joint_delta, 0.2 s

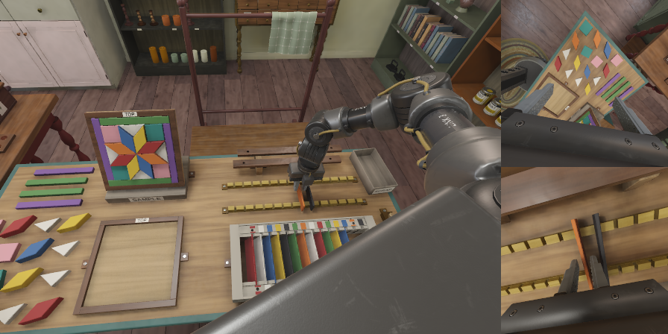R joints 66 50 -110 84 -49 -10 -35, 471 -395 53, 0 0 -100, -39 -92 0, 22. L joints 117 32 -136 50 -82 36 -162, 639 516 431, -2 -1 -100, 99 11 -2, 110. Torso joints 911. Camera 141 5 804, 52 -30 -80, -46 -89 3

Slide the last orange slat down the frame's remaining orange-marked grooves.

R491496499491509499496500 L498501502500502498503500
